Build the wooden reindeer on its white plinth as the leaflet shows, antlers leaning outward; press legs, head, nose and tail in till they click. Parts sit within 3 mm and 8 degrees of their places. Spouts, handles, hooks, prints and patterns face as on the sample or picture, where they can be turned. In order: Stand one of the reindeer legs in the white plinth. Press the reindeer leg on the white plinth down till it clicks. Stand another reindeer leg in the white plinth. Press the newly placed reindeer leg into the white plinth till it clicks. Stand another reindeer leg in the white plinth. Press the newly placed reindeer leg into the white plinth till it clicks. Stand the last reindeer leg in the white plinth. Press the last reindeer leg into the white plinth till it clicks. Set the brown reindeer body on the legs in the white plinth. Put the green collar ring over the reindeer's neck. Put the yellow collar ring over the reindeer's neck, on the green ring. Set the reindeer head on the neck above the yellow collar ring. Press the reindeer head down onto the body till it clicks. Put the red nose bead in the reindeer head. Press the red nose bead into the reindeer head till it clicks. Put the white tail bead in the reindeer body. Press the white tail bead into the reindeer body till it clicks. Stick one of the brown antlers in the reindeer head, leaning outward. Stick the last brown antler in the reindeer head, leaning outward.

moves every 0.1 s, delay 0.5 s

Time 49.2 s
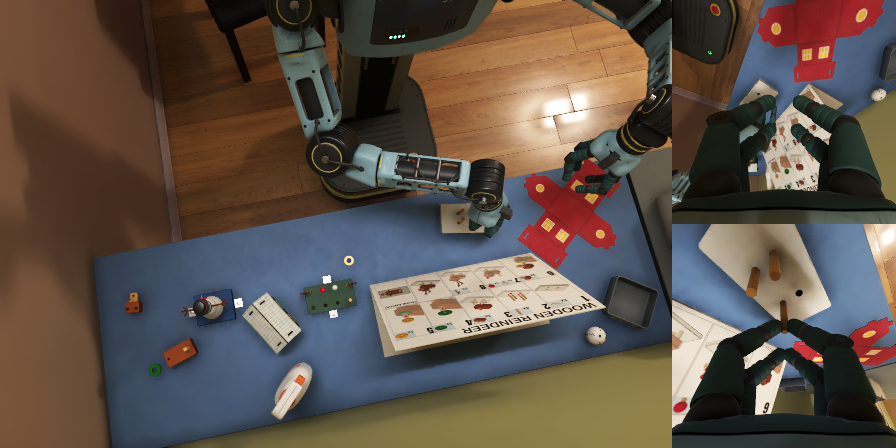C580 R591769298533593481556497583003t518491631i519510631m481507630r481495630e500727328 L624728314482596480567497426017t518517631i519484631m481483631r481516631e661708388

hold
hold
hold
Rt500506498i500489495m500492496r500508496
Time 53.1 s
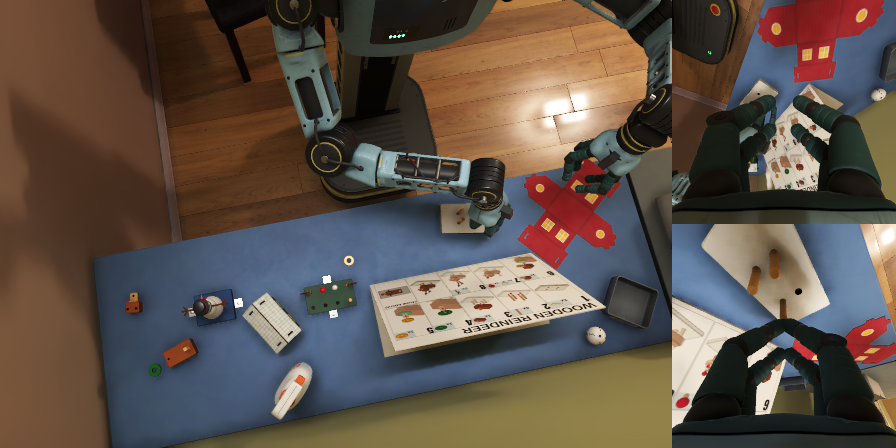C580 R591767298533593481556497583000t518495631i519506632m481507631r481495631e500727328 L624728314482596480567497426017t518517631i519484631m481483631r481516631e661708388

R499499501
hold
hold
hold
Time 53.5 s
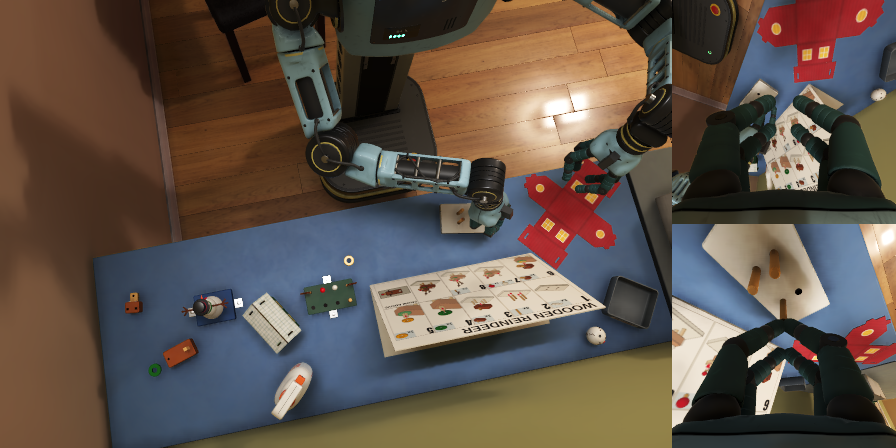C580 R591767298532593481556497583000t518494631i519506632m481507631r481495631e500727328 L624728314482596480567497426017t518517631i519484631m481483631r481516631e661708388

hold
Ri500488495
R499499501t500502498i500494496m500497497r500503497
R499497501t500494499i500504498m500505499r500494499
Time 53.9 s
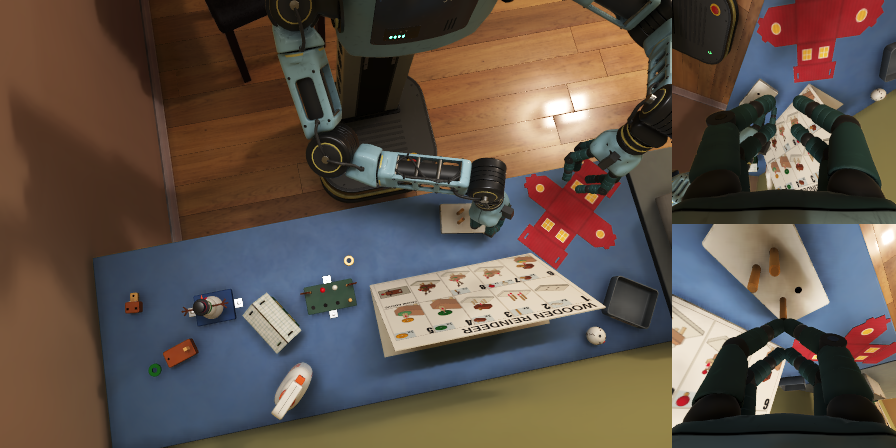C580 R591767298533593481556497583000t518494631i519506632m481507631r481495631e500727328 L624728314482596480567497426017t518517631i519484631m481483631r481516631e661708388

R499495500t500489500i500511499m500510500r500488500
R496491499t500489500i500511500m500510501
R492487497500501500500
R483483492500502500500t500497500
R472480487500503500500
R460478482500504500500
R450479479500504501500
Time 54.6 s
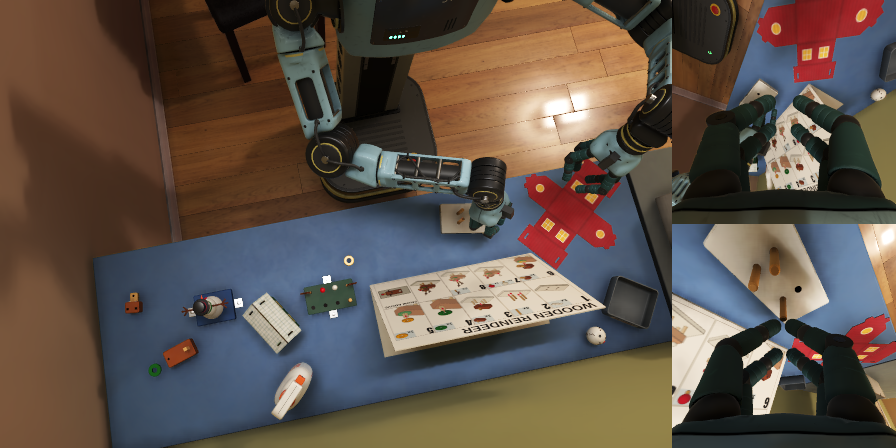C580 R591766298533593481556497583008t518487631i519511631m481512630r481488631e500726328 L624728314482596480567497426017t518517631i519484631m481483631r481516631e661708388

R444480478500505501500
R441482477500505501500
R440484478500506501500
R440486477500506501500
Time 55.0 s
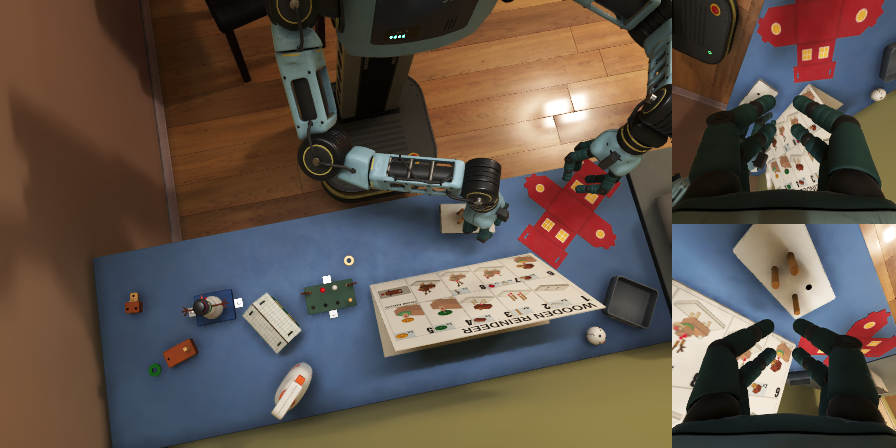C580 R583759294532593480558497581019t518482631i519517631m481517631r481483631e493725325 L624728314481596480567497426017t518517631i519484631m481483631r481516631e661708388

R439489476500506501500
R440492474500506501500
R441496472500505501500
R443499469500505501500
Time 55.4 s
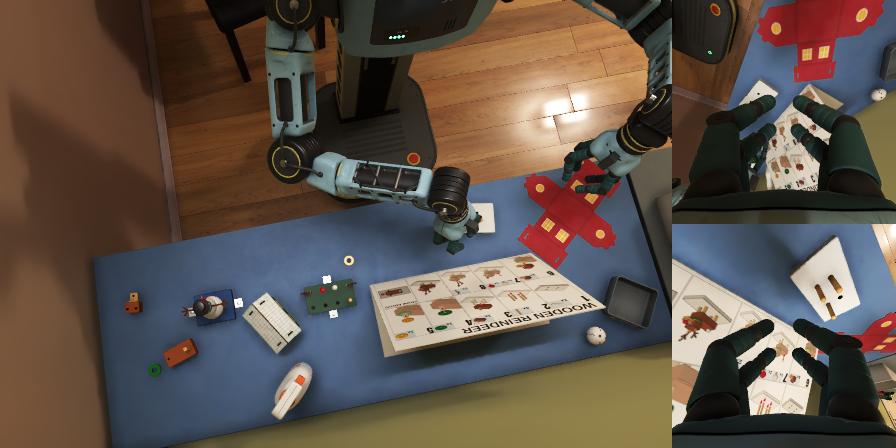C580 R564753286530593478563498577019t518482631i519517631m481517631r481483631e478724324 L624728314481596480567497426017t518517631i519484631m481483631r481516631e661708388

R445502465499505501500
R448505462499505501500
R452508459499505501500
R455511458499505501500
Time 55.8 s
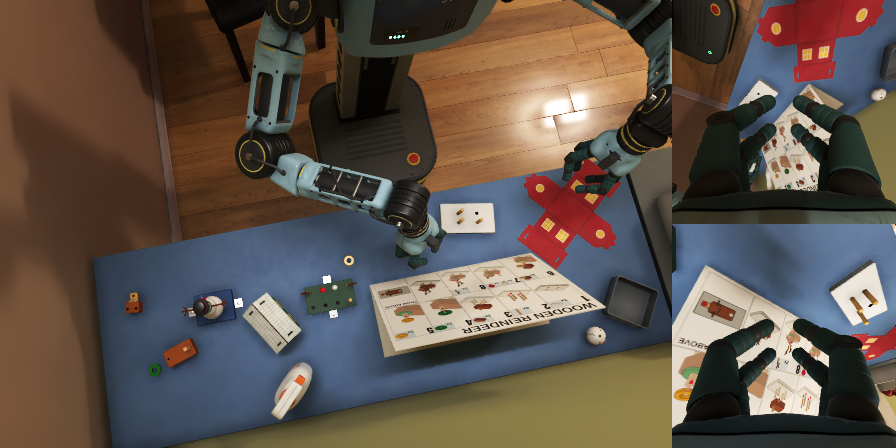C580 R543750278528593476568498573019t518482631i519517631m481517631r481483631e464722326 L624728314481596480567497426017t518517631i519484631m481483631r481516631e661708388

R462516461
R470521468499503500500
R480525478
R488526487499502501500
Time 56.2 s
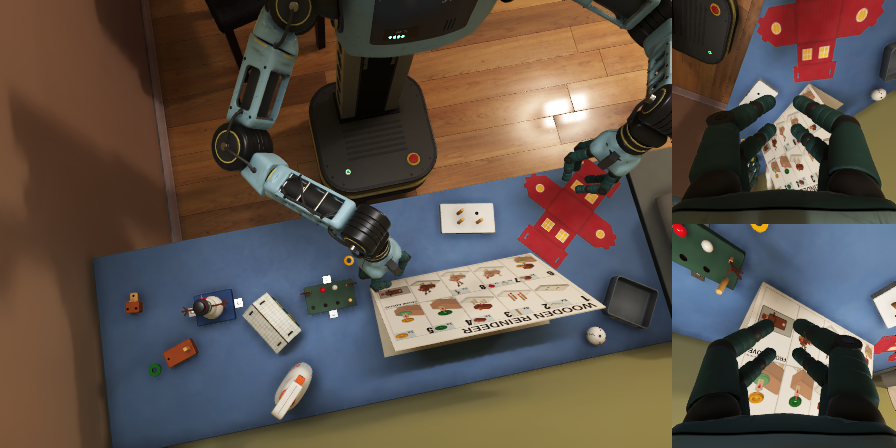C580 R525751265526593474572499569019t518482631i519517631m481517631r481483631e455720328 L624728314482596480567497426017t518517631i519484631m481483631r481516631e661708388

R494522494
R498516498
hold
R500503501
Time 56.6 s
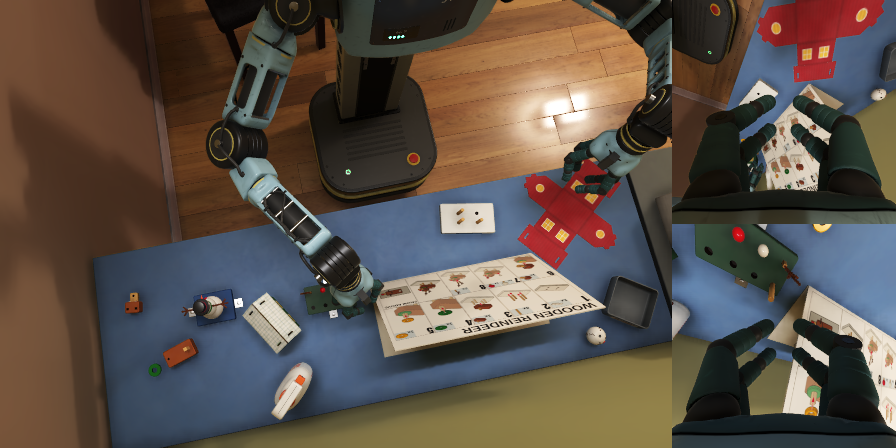C580 R513758252525593473575499566019t518482631i519517631m481517631r481483631e454719328 L624728314482596480567497426017t518517631i519484631m481483631r481516631e661708388

hold
hold
hold
hold
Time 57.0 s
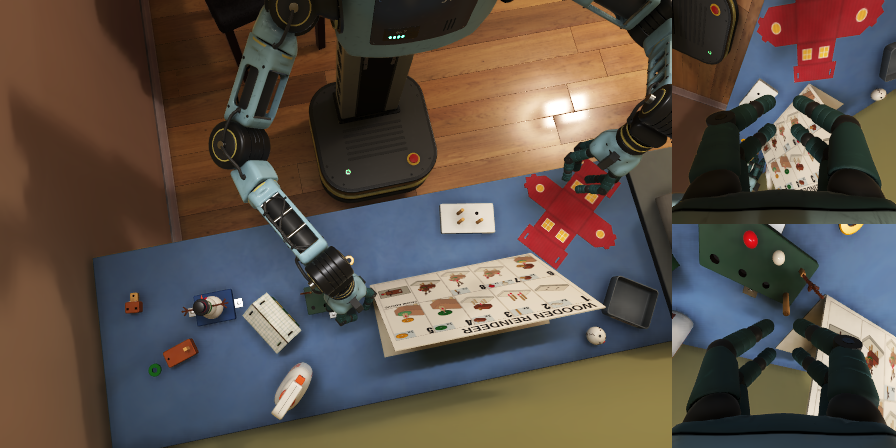C580 R512764251524593472576500566019t518482631i519517631m481517631r481483631e455721328 L624728314482596480567497426017t518517631i519484631m481483631r481516631e661708388

hold
R500499501
hold
R501499501
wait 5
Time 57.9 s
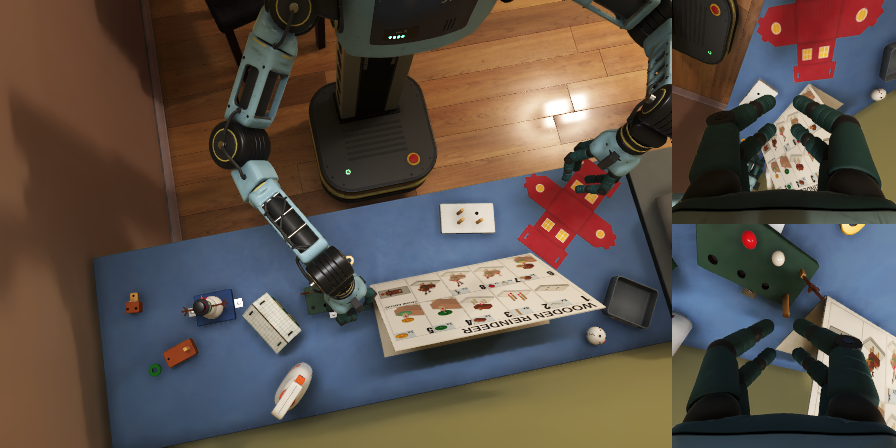C580 R512765251524593472576500565019t518482631i519517631m481517631r481483631e455721328 L624728314482596480567497426017t518517631i519484631m481483631r481516631e661708388

hold
R500501501
R500504502
R501508502500500499500
R500510502
R500511502
R500510501
R500508501
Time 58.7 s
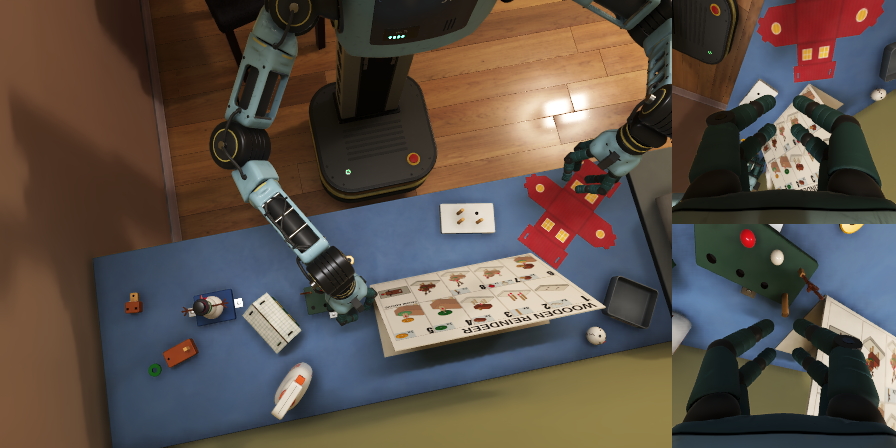C580 R512765251524593472576500565019t518482631i519517631m481517631r481483631e455721328 L624728314482596480567497426017t518517631i519484631m481483631r481516631e661708388

R499505501
R499503501
hold
hold
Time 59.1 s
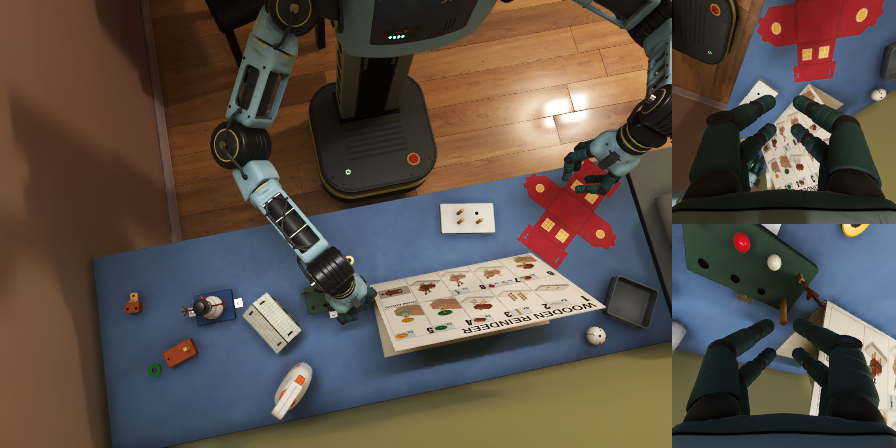C580 R513769251525593472576500565019t518482631i519517631m481517631r481483631e455722329 L624728314482596480567497426017t518517631i519484631m481483631r481516631e661708388

hold
hold
hold
hold
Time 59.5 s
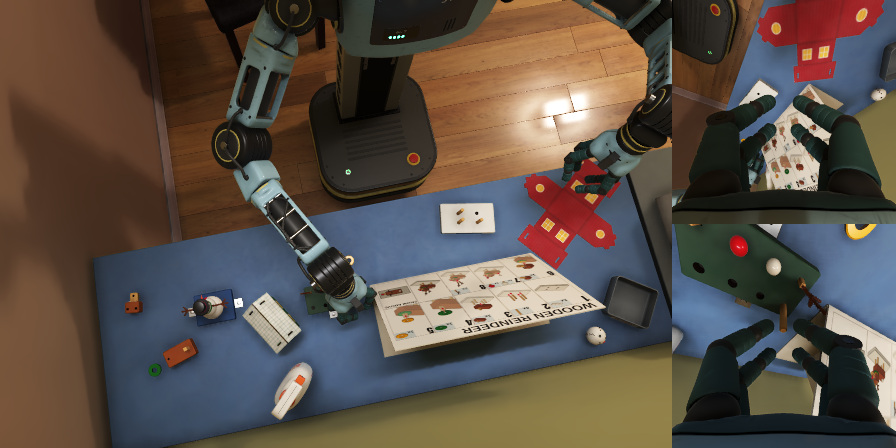C580 R513770251525593472576500565019t518482631i519517631m481517631r481483631e455723329 L624728314482596480567497426017t518517631i519484631m481483631r481516631e661708388

Rt500505500i500494500m500495500r500505500
R500500501501500501500
Rt500505500i500494500m500495500r500505500
Rt500505500i500494500m500495500r500505500
Rt500505500i500494500m500495500r500505500
Rt500505500i500494500m500495500r500505500
Rt500499500i500499499m500495500r500505500
Rm500495500r500505500
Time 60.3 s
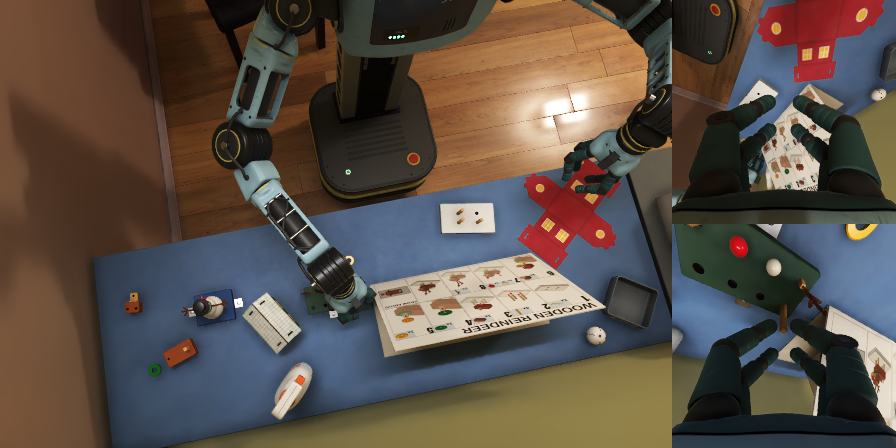C580 R513771251524593473576500565010t518487631i519512631m481513631r481487631e456723329 L624728314482596480567497426017t518517631i519484631m481483631r481516631e661708388

Rt500505498i500492497m500496498r500504498
Rt500509497i500487495m500492496r500508496
Rt500512495i500484493m500489493r500512493
Rm500489494r500511494
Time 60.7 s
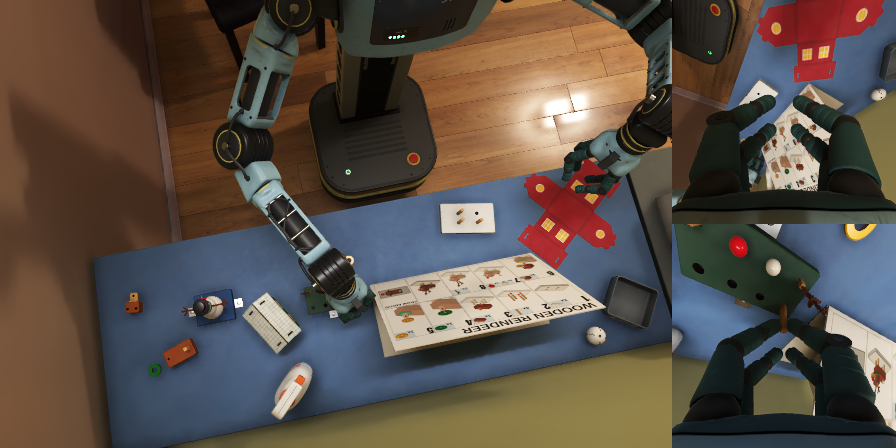C580 R513771251524593473576500565005t518489632i519510633m481508631r481492631e456723329 L624728314482596480567497426017t518517631i519484631m481483631r481516631e661708388

R499498501t500510496
R499495501
R499489501
R500483501
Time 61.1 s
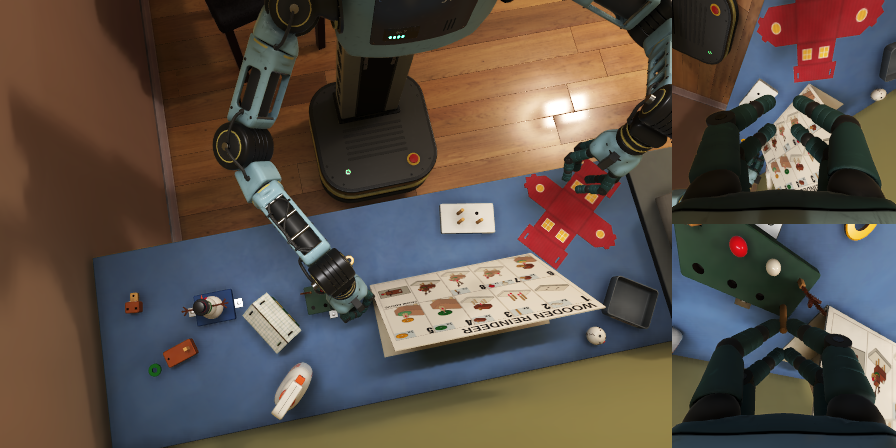C580 R513771251524593473576500565003t518490631i519509632m481506630r481494630e456723329 L624728314482596480567497426017t518517631i519484631m481483631r481516631e661708388

R500474502
R501468504
R505465511
R512465519
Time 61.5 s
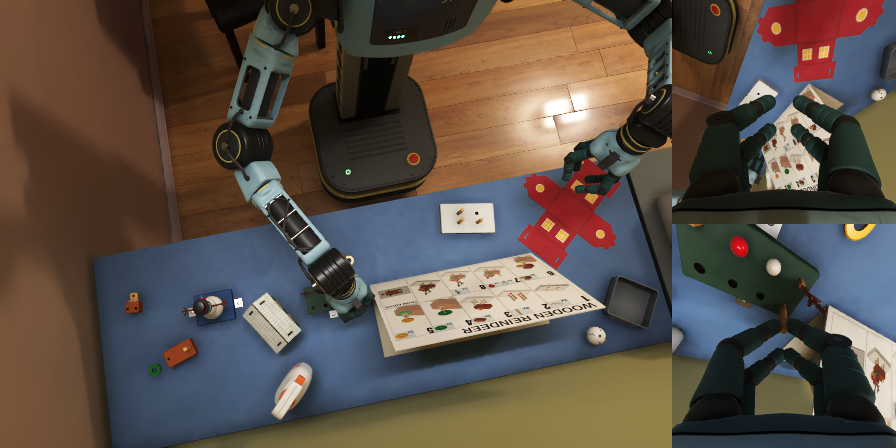C580 R513769251524593473576500565003t518490631i519509632m481506630r481495630e456722329 L624728314482596480567497426017t518517631i519484631m481483631r481516631e661708388

R521469531
R530474540
R539480545
R546485546
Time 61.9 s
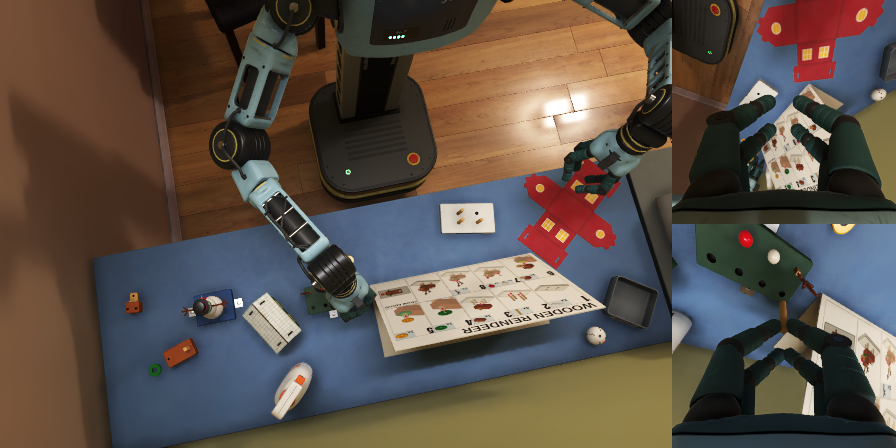C580 R513761252524593473576500565003t518490631i519509632m481506630r481495630e455720328 L624728314482596480567497426017t518517631i519484631m481483631r481516631e661708388

R551489544
R555492542500499499500
R558495539
R559497536
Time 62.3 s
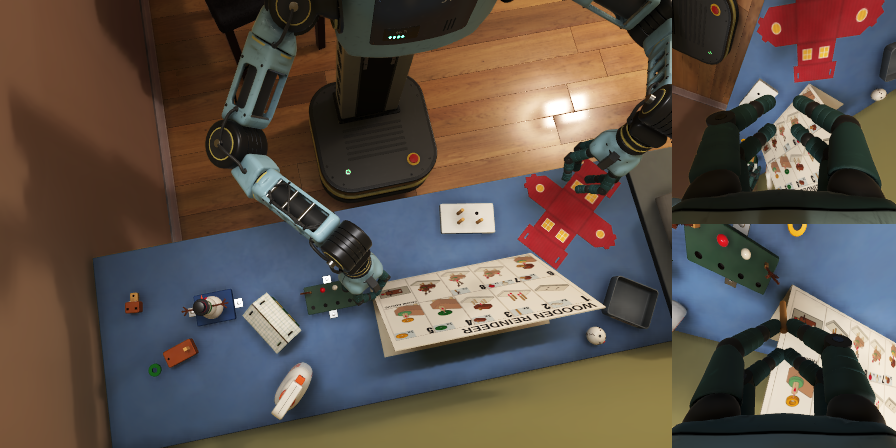C580 R521751262524593472576500565003t518490631i519509632m481506630r481495630e454719328 L624728314482596480567497426017t518517631i519484631m481483631r481516631e661708388

R560500534
R561503532
R561506531
R561509531
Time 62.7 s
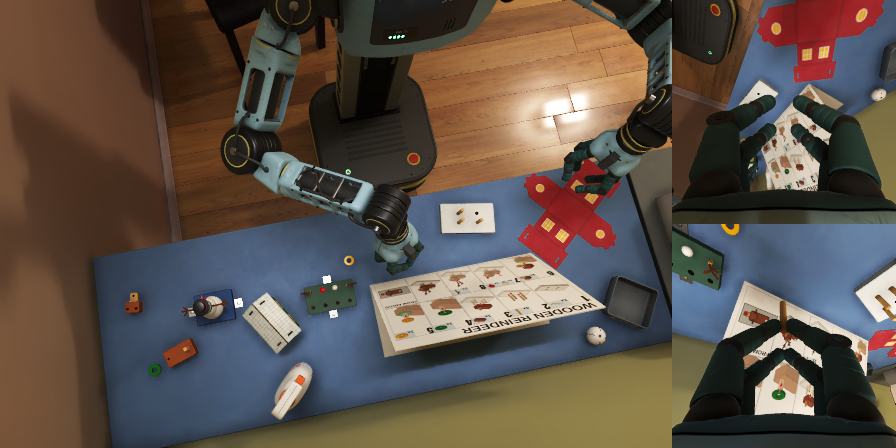C580 R539747277524593472576500565003t518490631i519509632m481506630r481495630e460721326 L624728314482596480567497426017t518517631i519484631m481483631r481516631e661708388

R559512531
R556515530
R549520527
R540525523
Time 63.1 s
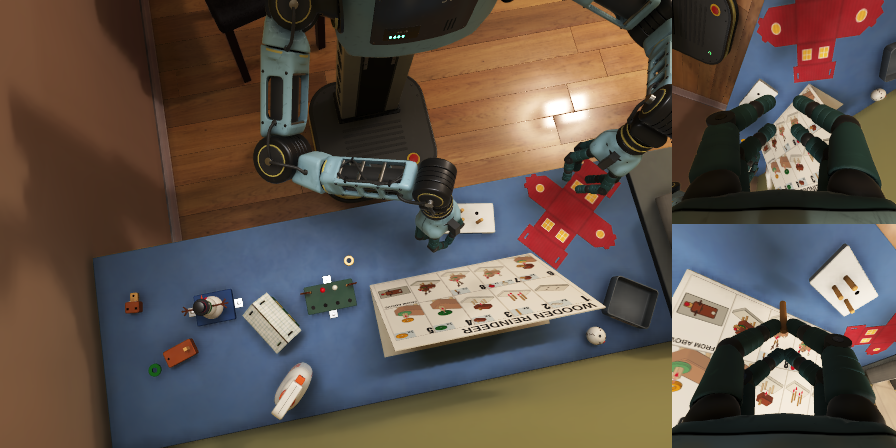C580 R560747288524593473575500566003t518490631i519509632m481506630r481495630e476723323 L624728314482596480567497426017t518517631i519484631m481483631r481516631e661708388

R526528516
R515528510
R505524504
R501518502
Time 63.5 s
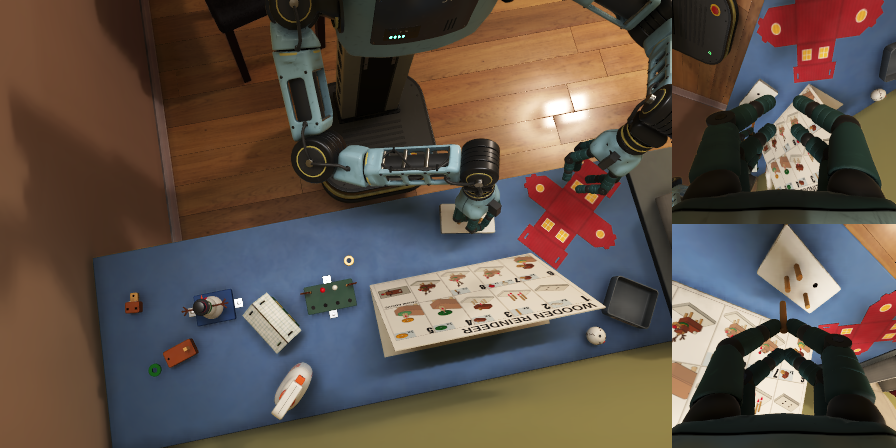C580 R581752298524593473575500566003t518490631i519509632m481506630r481495630e493723324 L624728314482596480567497426017t518517631i519484631m481483631r481516631e661708388

hold
hold
hold
R499500501
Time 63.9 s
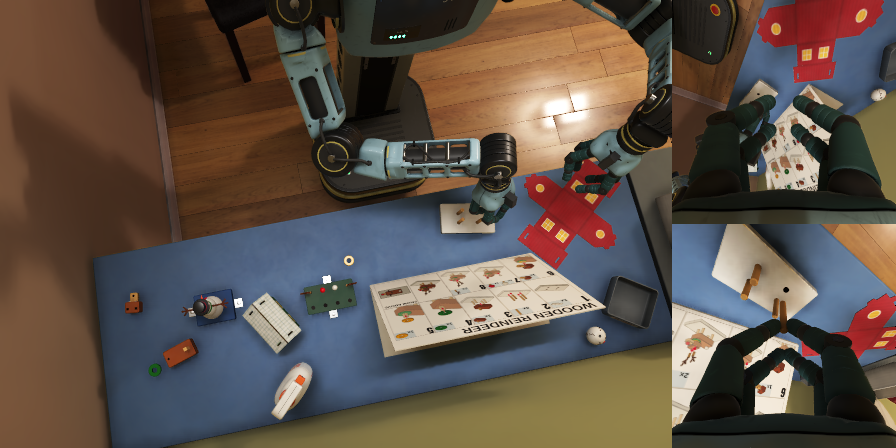C580 R591762303524593473575500566003t518490631i519509632m481506630r481495630e503726329 L624728314482596480567497426017t518517631i519484631m481483631r481516631e661708388

hold
hold
hold
hold
hold
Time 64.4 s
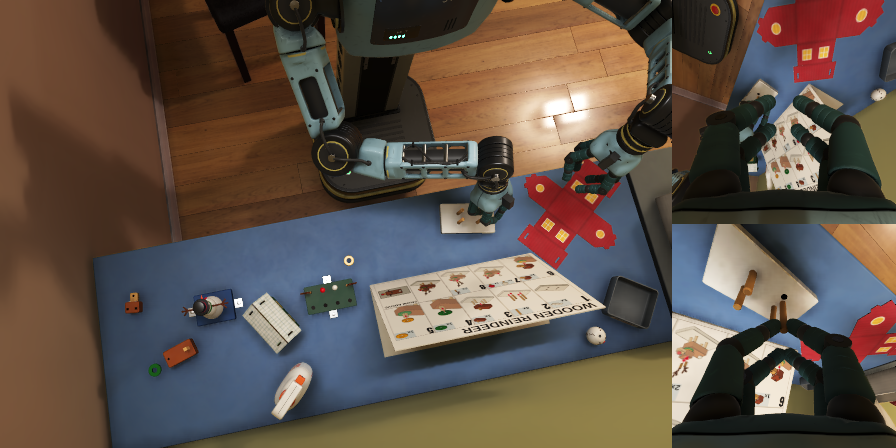C580 R591765303524593473575500566003t518490631i519509632m481506630r481495630e502727329 L624728314482596480567497426017t518517631i519484631m481483631r481516631e661708388

R498499501
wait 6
R499500500
R499501500500501499500
R499503501501501499500
R499505501502501499500
R499506501
R499507500
R499507500
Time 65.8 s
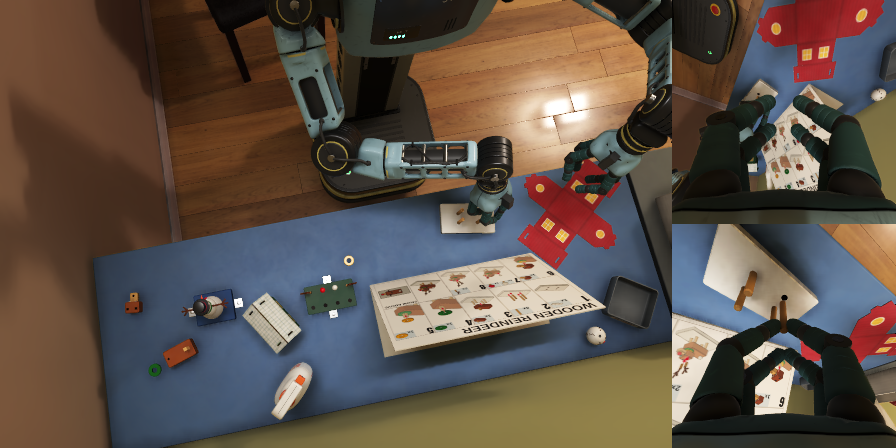C580 R590765303524593473575500566003t518490631i519509632m481506630r481495630e502727329 L624728314482596480567497426017t518517631i519484631m481483631r481516631e661708388

R499507501
R499505501
R499504501
hold
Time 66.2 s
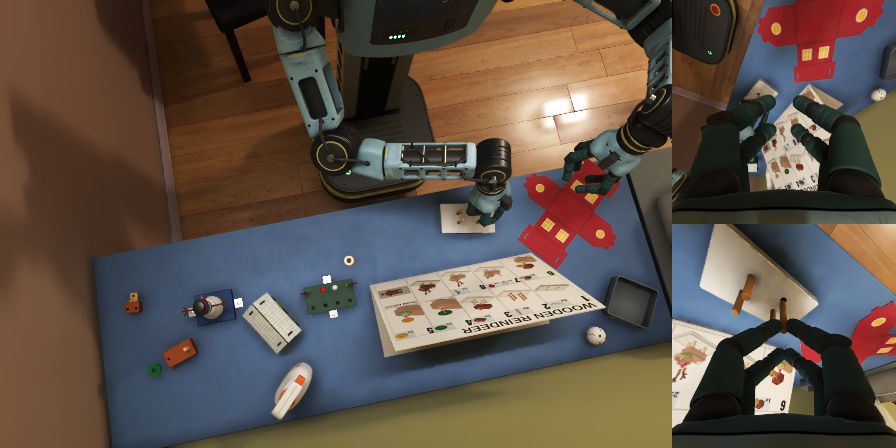C580 R590767303525593474576498565003t518490631i519509632m481506630r481495630e502728330 L624728314482596480567497426017t518517631i519484631m481483631r481516631e661708388

hold
hold
hold
hold
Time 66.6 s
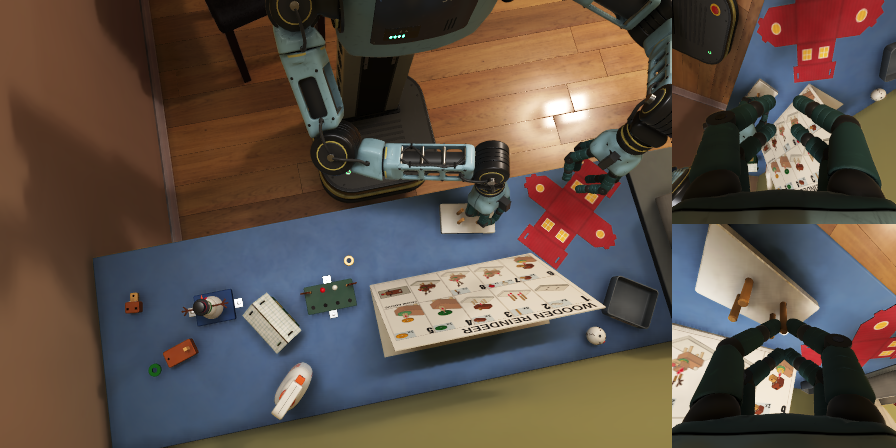C580 R590769303525593474576498565003t518490631i519509632m481506630r481495630e502728330 L624728314482596480567497426017t518517631i519484631m481483631r481516631e661708388

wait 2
Rt500505498i500492497m500495498r500505498
R499500501t499500500i500499500m500499500r500499500
R499498501t500498500i500502500m500502500r500498500
R499494501t500496500i500504500m500504500r500496500
R499489500t501494500i500507499m500508500r500493500
R499485501t501494500r500493500
R499486501t500497500i500503500m500506501
R499490501i500501500r500496501
R499494500t500501500
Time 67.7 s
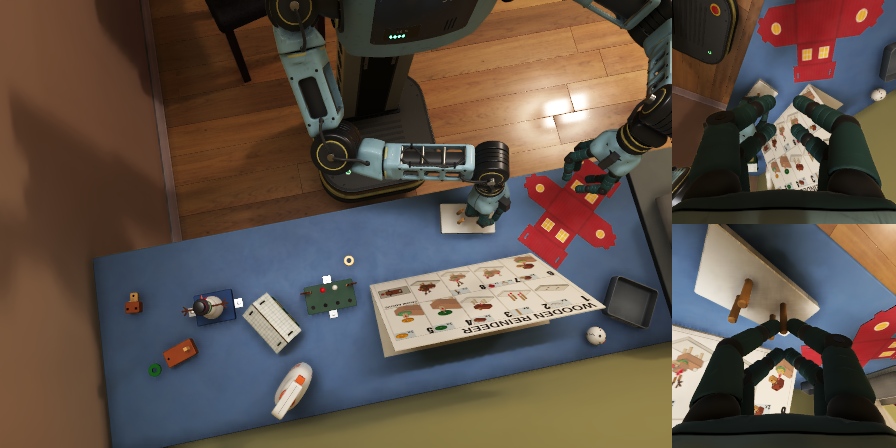C580 R591769303525593474576498565007t518489631i519511632m481507630r481492631e502728330 L624728314482596480567497426017t518517631i519484631m481483631r481516631e661708388

hold
Rm500501500r500499500
hold
hold
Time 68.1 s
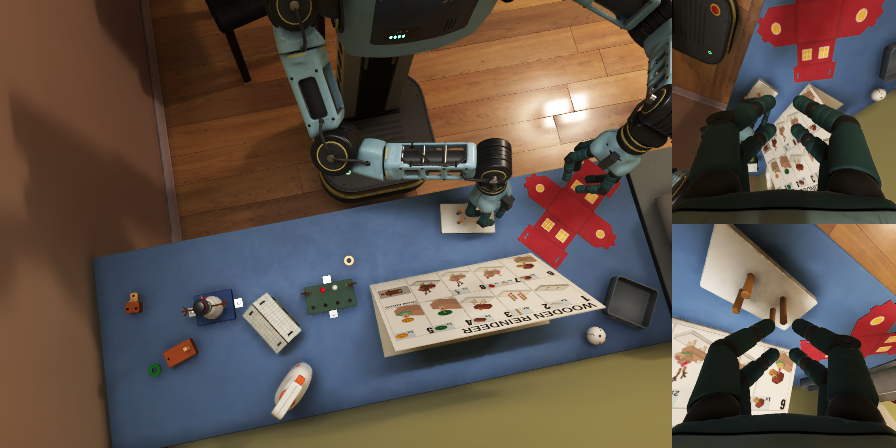C580 R591765303525593474576498565018t519483631i519517631m481514631r481486631e502727329 L624728314482596480567497426017t518517631i519484631m481483631r481516631e661708388

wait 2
R499500501t500505500i500494500m500495500r500505500
R499501501
Rt500505500i500494500m500495500r500505500
R499501501t500506500i500494500m500495500r500505500
R499501501500500499500t500505500i500494500m500495500r500505500
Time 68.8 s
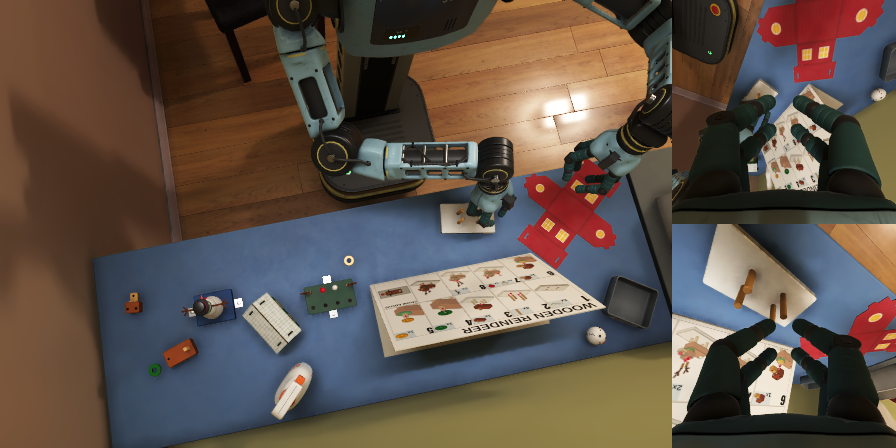C580 R591764303525593474576498565017t519484631i519516631m481516631r481484631e502727329 L624728314482596480567497426017t518517631i519484631m481483631r481516631e661708388

R499502501t500506500i500494500m500495500r500505500
R499503501m500495500r500505500
R498505501t500504498i500493497m500494498r500505498
R498506501t500506497i500490495m500492496r500508496
